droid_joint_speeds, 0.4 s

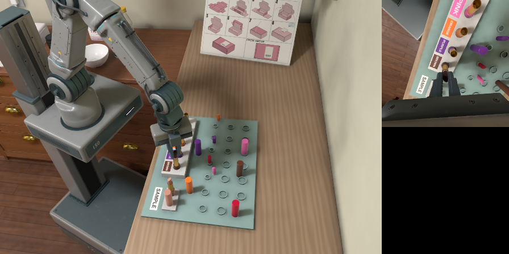R joints -3 20 -9 115 4 45 33, 498 -29 105, 0 -1 -100, 65 76 -1, 11. Torso joints 515. Camera 927 -548 912, -39 57 -72, 86 51 -6

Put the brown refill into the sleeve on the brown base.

[0.00, 0.05, 0.01, 0.03, 0.01, -0.08, -0.01, 0.91, 0.000]
